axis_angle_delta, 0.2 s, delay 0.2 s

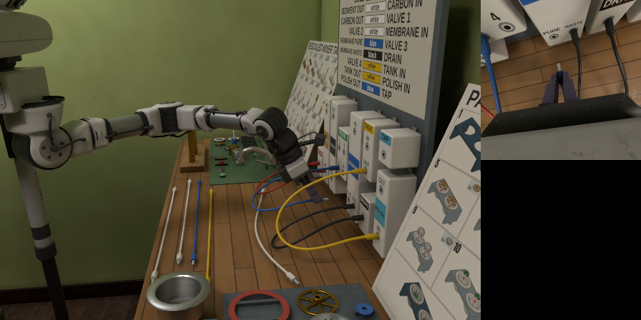R 893 -15 88, 49 -2 -87, -3 -100 1, 11. Base. Camera 659 -950 505, 5 95 -31, 100 -6 -4

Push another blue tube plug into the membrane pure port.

position: 3.6 -0.1 -0.9; rotation: 0.09 -0.26 0.96 2.2; gripper: 0.0
base: 0.0 0.0 0.0
